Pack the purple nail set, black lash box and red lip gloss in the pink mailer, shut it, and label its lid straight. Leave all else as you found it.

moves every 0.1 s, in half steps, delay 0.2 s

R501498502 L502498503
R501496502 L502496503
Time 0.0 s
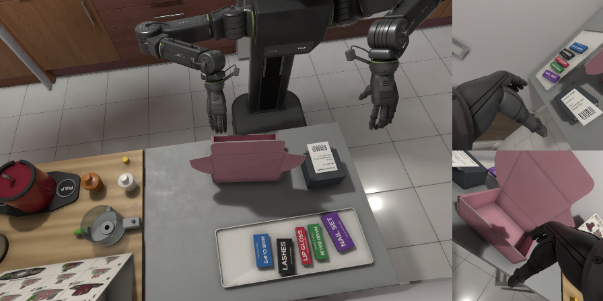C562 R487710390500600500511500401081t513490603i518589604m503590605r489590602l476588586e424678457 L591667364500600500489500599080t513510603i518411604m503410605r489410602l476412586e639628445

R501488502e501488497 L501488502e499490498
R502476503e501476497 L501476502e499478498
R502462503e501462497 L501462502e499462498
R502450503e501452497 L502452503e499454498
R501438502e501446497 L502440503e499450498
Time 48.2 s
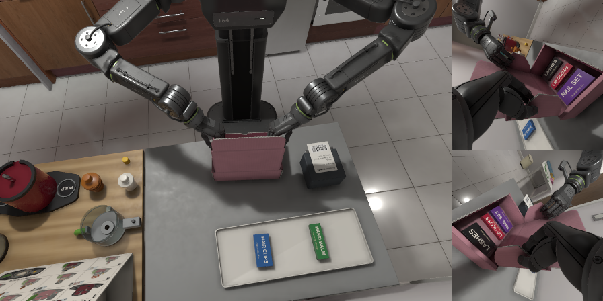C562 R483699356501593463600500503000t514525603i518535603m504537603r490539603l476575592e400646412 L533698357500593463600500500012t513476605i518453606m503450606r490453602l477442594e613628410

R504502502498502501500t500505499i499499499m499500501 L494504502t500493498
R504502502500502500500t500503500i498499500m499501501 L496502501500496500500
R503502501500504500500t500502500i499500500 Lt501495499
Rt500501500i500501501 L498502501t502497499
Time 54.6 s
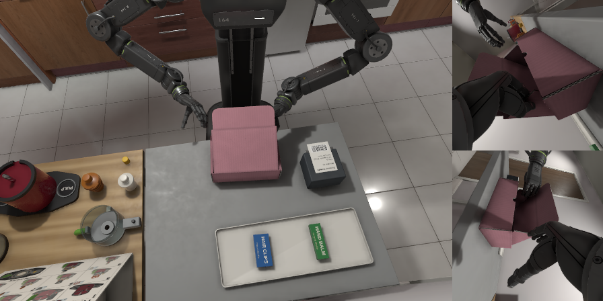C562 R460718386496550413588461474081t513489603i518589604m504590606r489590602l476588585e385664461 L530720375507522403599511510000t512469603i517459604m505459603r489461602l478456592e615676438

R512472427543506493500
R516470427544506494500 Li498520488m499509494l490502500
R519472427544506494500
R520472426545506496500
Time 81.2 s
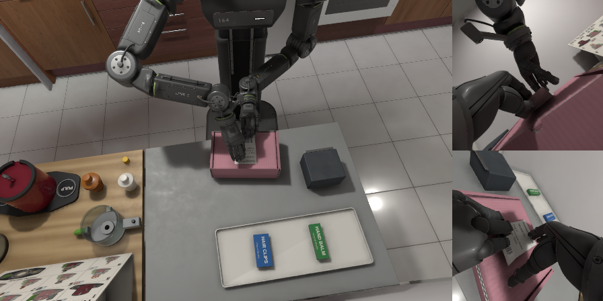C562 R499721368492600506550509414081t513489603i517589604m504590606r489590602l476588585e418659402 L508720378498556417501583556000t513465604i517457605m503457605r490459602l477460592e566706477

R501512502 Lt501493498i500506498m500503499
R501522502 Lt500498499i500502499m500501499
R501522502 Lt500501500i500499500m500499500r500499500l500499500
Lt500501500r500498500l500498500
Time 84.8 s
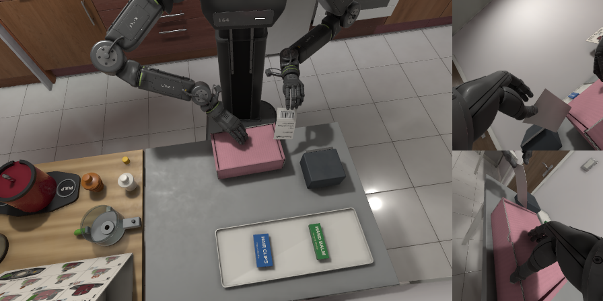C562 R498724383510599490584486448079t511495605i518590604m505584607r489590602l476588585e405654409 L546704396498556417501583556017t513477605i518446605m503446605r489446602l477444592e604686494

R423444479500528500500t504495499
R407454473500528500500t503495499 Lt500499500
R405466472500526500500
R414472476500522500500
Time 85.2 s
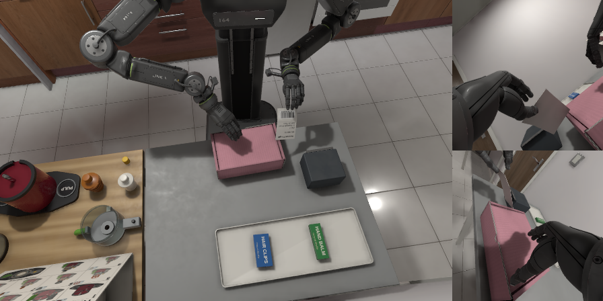C562 R489713381509599488576486436081t512491604i518590604m504589606r489590602l476588585e396646415 L546704397498556417501583556018t513477605i518446605m503446605r489446602l477444592e604686494

R435480481500518500500
R455486487498512501500
R477492494
Lt499500499
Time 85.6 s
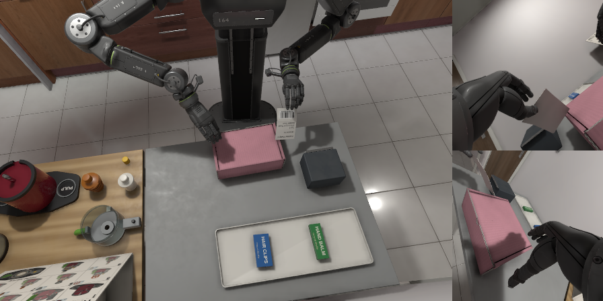C562 R475708377508599488567486427081t512489603i518590604m504589605r489590602l476588585e390642423 L545704397498556417501583556017t513476605i518446605m503446605r489446602l477444592e604686494

R498500501501502502500
hold
hold
hold
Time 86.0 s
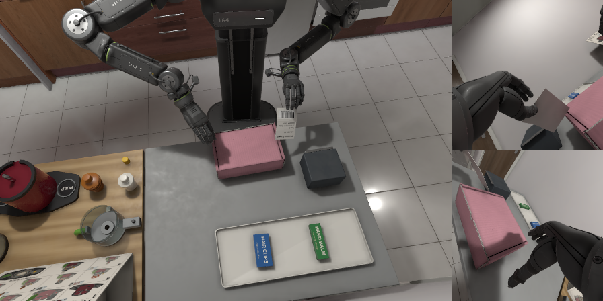C562 R472707376506599487565486425081t512489603i518590604m504590605r489590602l476588585e389641425 L545704397498556417501583556017t512476604i518446605m503446605r489446602l477444592e604686494

Lt500500501
hold
hold
hold
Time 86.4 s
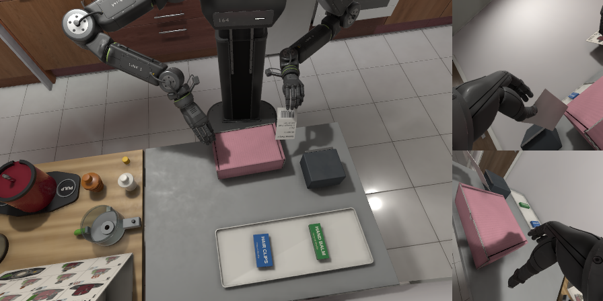C562 R472708376506599487565486425081t512489603i518590604m504590605r489590602l476588585e389641425 L545704397498556417501583556017t512476604i518446605m503446605r489446602l477444592e604686494

hold
hold
hold
hold
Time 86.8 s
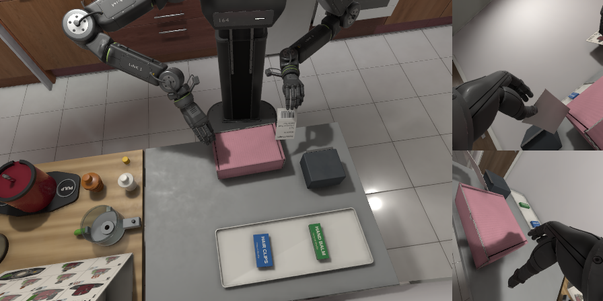C562 R472708376506599487565486425081t512489603i518590604m504590605r489590602l476588585e389641425 L545704397498556417501583556017t512476605i518446605m503446605r489446602l477444592e604686494

R514500488501492502500 Lt500499500i500505500m500505500r500504500l500504500
R525500473504482502500 L498500501497498499500l500505500
R540502459506476506500e539472436 L488498496490492499500i500506500m500506500r500504500l500505500
R544502451509472506500e551462425 L476498489483486499500i500506500m500506500r500504500l500505500
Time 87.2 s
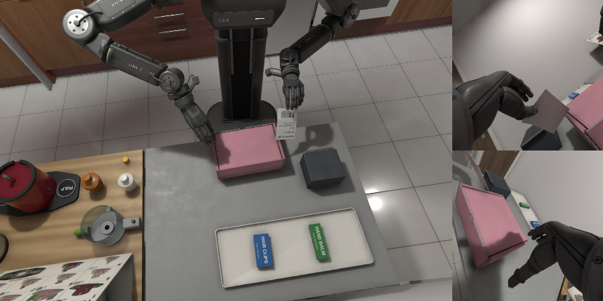C562 R473708375506599488567487427081t512489603i518590604m504590605r489590602l476588585e390641422 L545704397498556417501583556014t512476605i518448606m503449606r489448602l477446592e604687494

R548502449509472506500 L462496482474478501500i500506500m500506500r500504500l500505500
R547500447509470506500 L450496478468476499500t500498500i500505500m500504500r500505500l500506500
R548500449507470507500 L435498474468478499500t501494499i500502499m500500499r500507500l500506500
R546500450507472507500e573460437 L421502468470484498500t501489497i499503497m500500498
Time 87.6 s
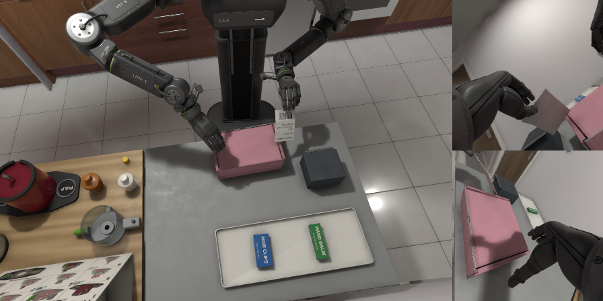C562 R480709367504600494577493437081t512489603i518590604m504590605r489590602l476588585e397636412 L542704395505549413498587549008t512475605i518454606m503455606r489452602l477451592e596692494

R542498455506476506500e560484453 L407510461476490497500t501488496i499504497m500500498
R533498463505480504500e545498467 L395514455481496496500
R520500479e528502481 L392518454485502496500t501492498i500505498m500504499r500503500l500503500
L399516457487502494500t501494498i500506498e414524432
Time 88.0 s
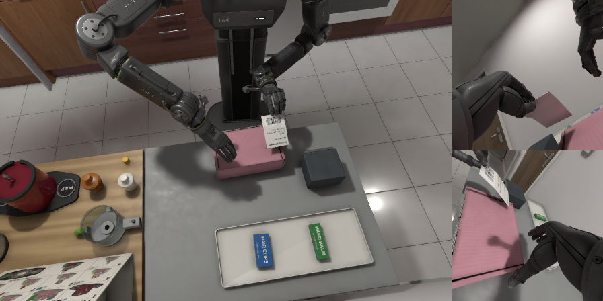C562 R489709357500600500588500453081t512489603i518590604m504590605r489590602l476588585e412629399 L527704388517530406494595529000t513467603i517458604m503456604r489459602l477457592e574704483

L420512467489502495500e433514446
L444508477493502497500
L472506490t501493498
L491502497
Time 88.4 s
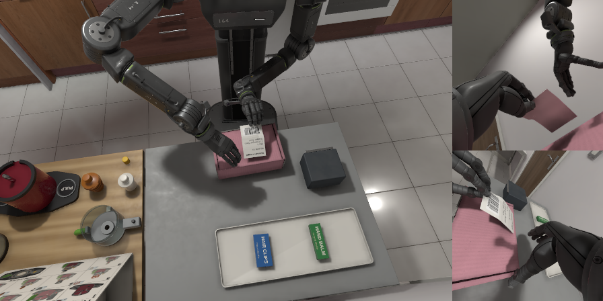C562 R490709355500600500590500456081t512489603i518590604m504590605r489590602l476588585e414628398 L511706380518522404497598522000t513467603i517458604m503457604r489461602l477460592e562707474

R502498503
hold
hold
L503508508498496501500
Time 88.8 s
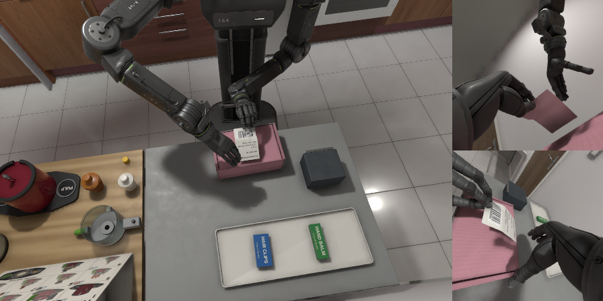C562 R490709356500600500590500456081t512489603i518590604m504590605r489590602l476588585e414629398 L508707379517521404497598521000t513467603i518458604m503457604r489461602l477460592e559707471

R503500505 L502518513499492503500
R510504515499508503500 L503524515502492503500
R518510527501518504500 L501526512507496503500
R528516539502528506500 L502526511513498501500
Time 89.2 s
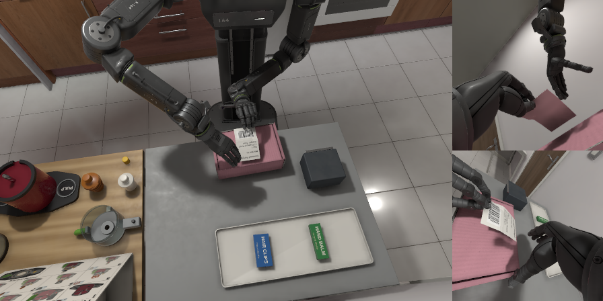C562 R490709356500600500590500456081t512489603i518590604m504590605r489590602l476588585e414628398 L508709380519521404496598520000t513467603i518458604m503457604r489461602l477460592e558707472

R534518547503534508500 L501528512518500502500
R537520548501538509500 L501526512525500505500
R536522546500538507500 L499524510531500506500
R532528541499532506500 L500522507535500506500
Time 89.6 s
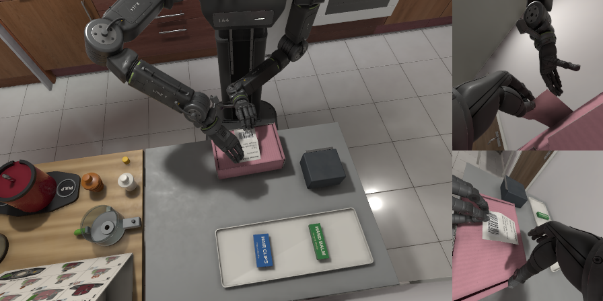C562 R494712361496600502583504444081t512489603i518590604m504590605r489590602l476588585e415631397 L508713382520527406495596527000t513467603i518458604m503457604r489461602l477460592e557707474

R528534534501526504500 L501520504535500506500
R521534527502516503500 L501514504531500506500
R515530519502510503500 L502510503525500505500
R508518512 L499506503
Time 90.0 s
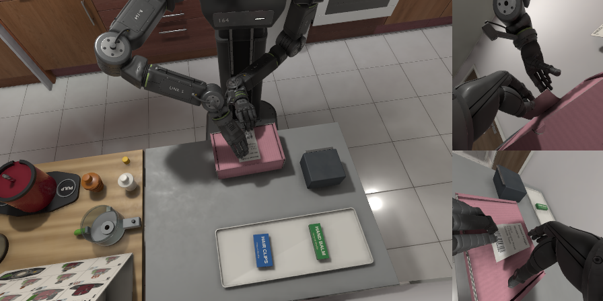C562 R499716369493600503569507428081t512489603i518590604m504590605r489590602l476588585e419640396 L508718383519546413491589545000t513467603i518458604m503457604r489461602l477460592e555706479

L501502502
R501502502 Lm501504498r501502499
hold
R501500502 L501500502
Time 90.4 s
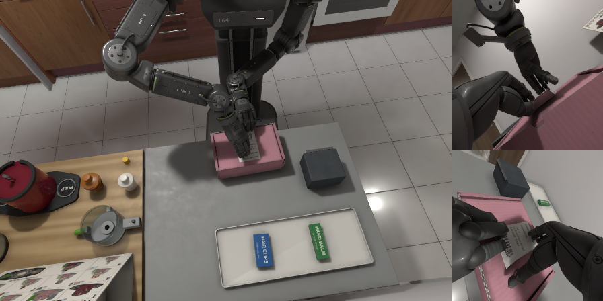C562 R501721371491600504566509425081t512489603i518590604m504590605r489590602l476588585e421644395 L508720383518556419489583555000t513467603i518458604m503458604r489461602l477460592e553705483

R501500502
R501508502
R501518502
R501520502
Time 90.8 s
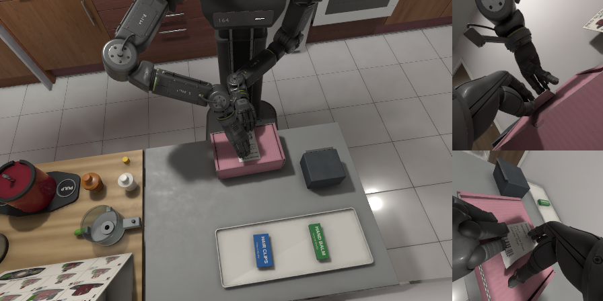C562 R501721371491600504566509425081t512489603i518590604m504590605r489590602l476588585e421644395 L508720383518556419490583555000t513467603i518458604m504458604r490461602l477460592e553705482

R501516502
R499514503
R499514503
hold
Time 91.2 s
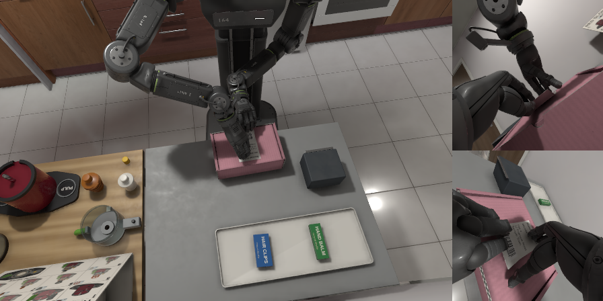C562 R501723371492600503566508425081t512489603i518590604m503589605r489590602l476588585e421646396 L508720383518555419490583554000t513468603i518458604m504458604r490462602l477460592e553705482

Rm500501501
hold
hold
Lt500496499i500502500m500501500
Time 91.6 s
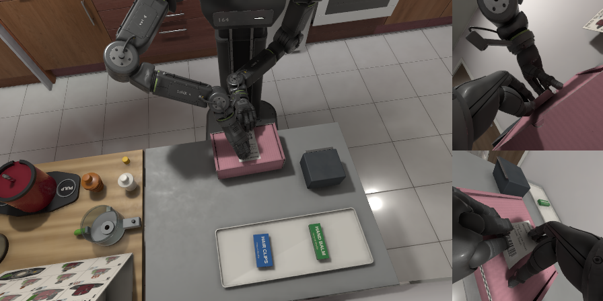C562 R501723371493600502566506425081t512489603i518590604m503589604r489590602l476588585e421646396 L508720383518555419490583554000t513468603i518458604m504458604r490462602l477460592e553705482

Rm500502502 Lt499500500i500501500m500501500r500499500
Lt500501500i500499500m500499500l500499500
Lt500502500i500498500m500498500r500498500l500498500
Lt500502500i500497500m500497500r500497500l500497500
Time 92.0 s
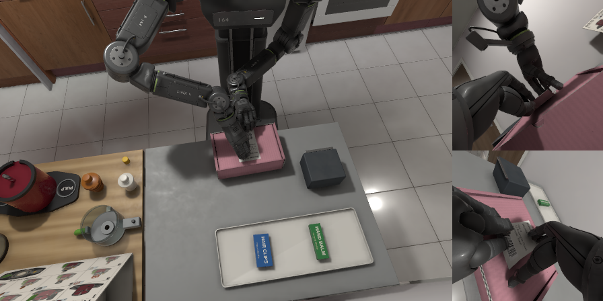C562 R501723371493600502566506425081t512489603i518590604m503589605r489590602l476588585e421646396 L508720383518555419490583554000t513468604i518458605m504458605r490462602l477460592e553705482

Lt500503500i500496500m500496500r500497500l500496500
Lt500507500i500492500m500492500r500493500l500492500
Lt500508500i500492500m500492500r500489500l500487500
Rm501503501 Lt500508501m500494501r500491500l500490500
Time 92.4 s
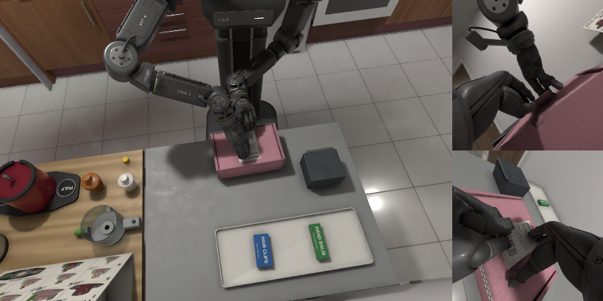C562 R501723371493600502566506425081t512489603i518590604m503589605r489590602l476588585e421646396 L508720384518555419490583554003t513471604i518455605m504455604r490459601l477457592e553705482

Lt499506501i500497501r500492501
Li500498501l500497500
Lm500499500
Lt499500500
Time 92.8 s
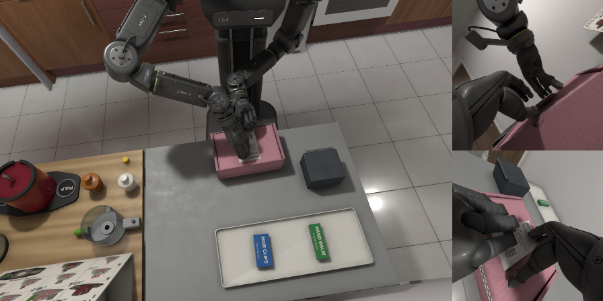C562 R501723371493600502566506425081t512489603i518590604m503589606r489590602l476588585e421646396 L508720383518555419490583554019t513479605i518448605m504447605r490449602l477446592e553705482

Rm500503500 Lt500496500
Lt500495500
Lt500495500
Rm500503500 L501500504
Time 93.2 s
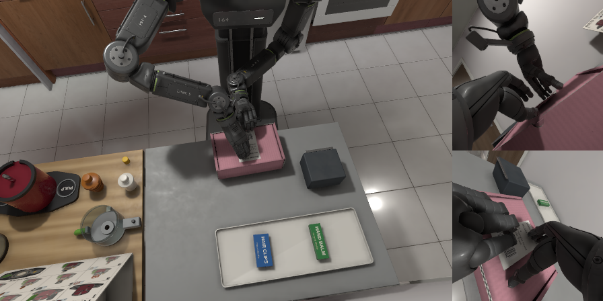C562 R501723371493600502566506425081t512489603i518590604m503589605r489590602l476588585e421646396 L507720384518555419490583554019t512479605i518447606m504446605r490446602l477444592e553705482

L499500513
L499500520
Rm500504501 L498498526
L498498526
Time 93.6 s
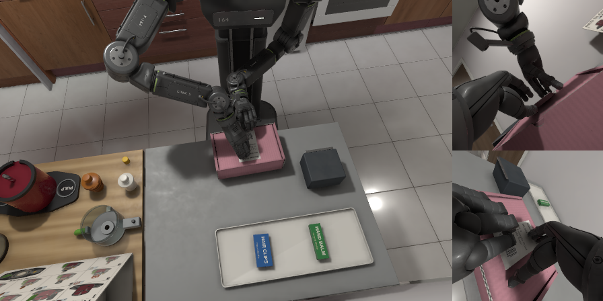C562 R501723371493600502566506425081t512489603i518590604m503589605r489590602l476588585e421646396 L507720385518555419490583554016t512475605i518447606m504446605r490446602l477444592e554705483

L498498526e498492523
L498500518e498494518
hold
L501500504
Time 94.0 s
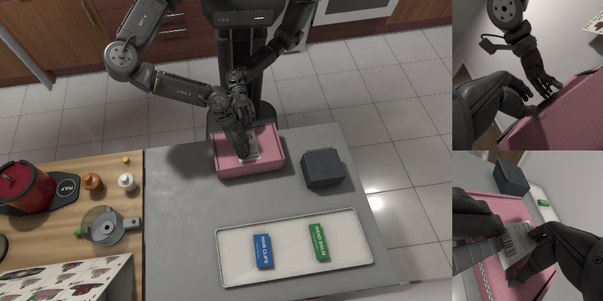C562 R501723371493600502566506425081t512489603i518590604m503590605r489590602l476588585e421646396 L507720389518555419490583554016t512475605i518447606m504446605r490446602l477444592e554704486

hold
L502500499
hold
Rm501504500
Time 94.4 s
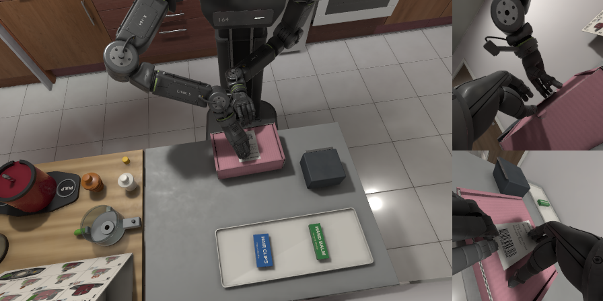C562 R501723371493600502566506425081t512489603i518590604m503590605r489590602l476588585e421646396 L506720390518555419490583554016t512475605i518447606m504446605r490446602l477444592e554704487

hold
L502502496
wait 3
L501506516
L501516533
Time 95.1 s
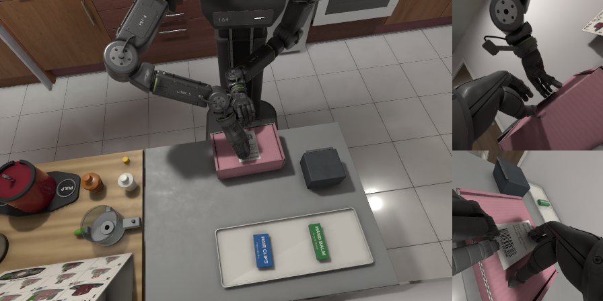C562 R501723371493600502566506425081t512489603i518590604m503590605r489590602l476588585e421646396 L506720390518555419490583554016t512475605i518447606m504446605r490446602l477444592e553704487

L503534537
L506550530
Rm500503501 L508562516
R501512502 L509564506
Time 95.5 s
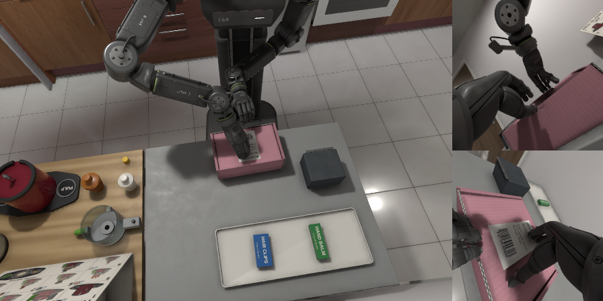C562 R501723371493600502566506425081t512489603i518590604m503590605r489590602l476588585e421646396 L506724395518555419490583554016t512475605i518447606m504446605r490446602l477444592e555704489

R499512513 L509554496
R498512526e502500499 L508538490503500501500
R497512538 L504520492
R497510543m503499501 L502508496
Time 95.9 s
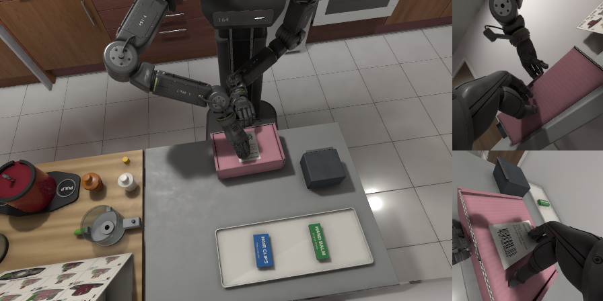C562 R501723372493600502566506425081t512489603i518590604m502592605r489590602l476588585e421647396 L507734396518555418490583554016t512475605i518447606m504446605r490446602l477444592e556704486

R498508547m504493502
R498506547i500499500m504489503 Li500499500
R495506547i500498501m504487503
R495506547m503486503
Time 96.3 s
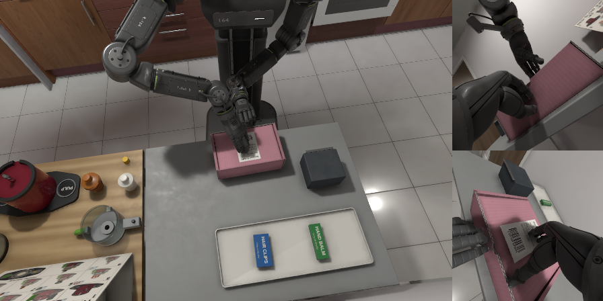C562 R500724378493600502566506425081t512489603i518591603m502600603r489590602l476588585e419648397 L508736395518556419490583555015t512475605i518447605m504447605r490446602l477444592e556705485

R496508548i500497501m503484503 Li500499500
R495506547m502484503e498506504 Lm499499501
R496506544i500501500m501486502e499504503
R496506537504500502500i500501500m501488502 Li500499500
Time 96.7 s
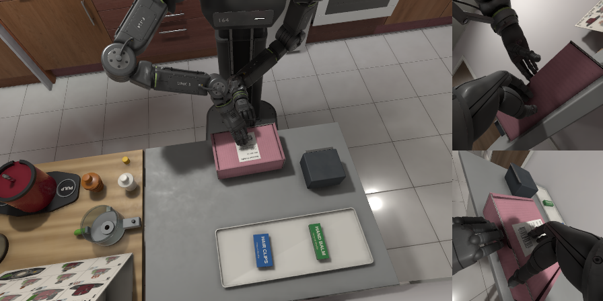C562 R499724386493600502566507425081t512489603i518588604m504593604r489590602l476588585e417650399 L508736395518556419490583555015t512475605i518447605m504447605r490446602l477444592e556705485

R498506526i500501500
R497504514
R498494508
R499480506m500495502 L501498502m500499501
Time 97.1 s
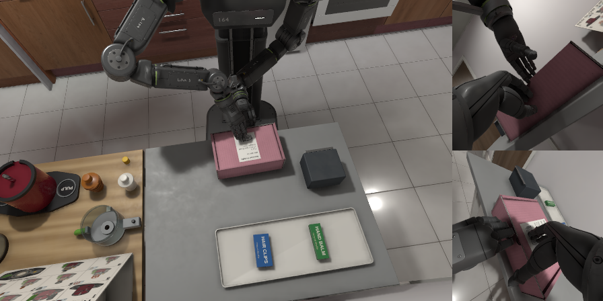C562 R499724391493600503566507425081t512489603i518589604m505586605r489590602l476588585e416651400 L508736395518556419490583555015t512475605i518447605m503447605r490446602l477444592e556705485

R499460503501498502500 L500494514
R494444499499494498500m499506499 L501488531m501499500
R468436485494488494500m499508498 L506478544
R436438468492484491500e418436547 L513470549
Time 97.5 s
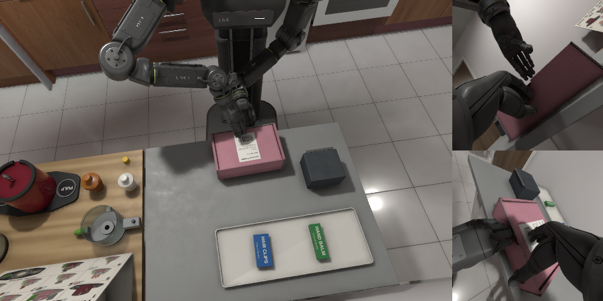C562 R498720391492600504566508425081t512489603i518589604m505582607r489590602l476588585e416649400 L508735396518556419489583555016t512475605i518446605m503446606r490446602l477444592e556704485

R407450451491484489500e402434570 L532454544
R395464443491484489500e403436582 L548442535
R395474443492484491500 L558438529
R404478446492486491500 L559442523
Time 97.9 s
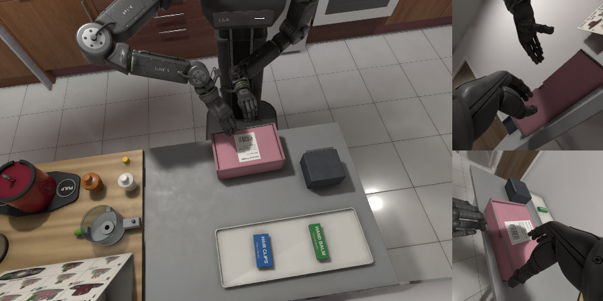C562 R487710385497600498573501431081t512489603i518589604m504589605r489590602l476588585e404639406 L511729404518556419490583556016t512475605i518446605m504446606r490446602l477444592e560702492

R426482458494490494500 L547454517
R450486471495494496500e472488541 L534468511
R473492484 L519482507
hold
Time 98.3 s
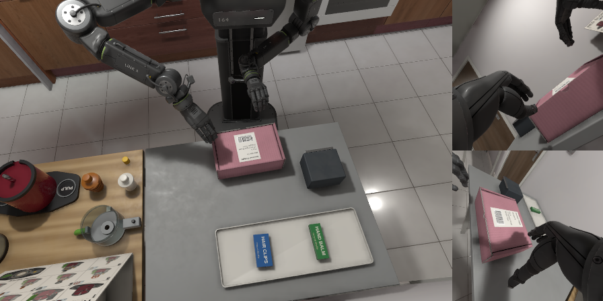C562 R471706376503600494578494438081t512489603i518589604m504589605r489590602l476588585e391630419 L520720408517557419490582556016t512475605i518446605m504446606r490446602l477444592e569698499

hold
hold
hold
hold
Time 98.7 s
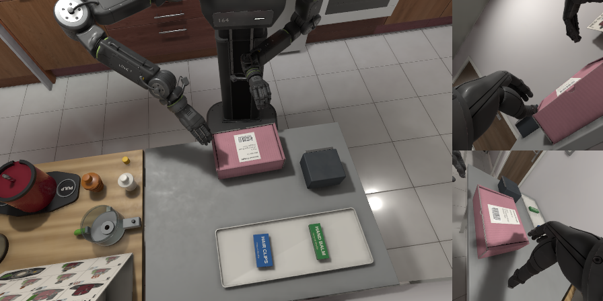C562 R469705374503600493578493438081t512489603i518589604m504589605r489590602l476588585e389630422 L521718408518556419490583555016t512475605i518446605m504446606r490446602l477444592e571698501

R502500503 L502500503
hold
hold
L502500503
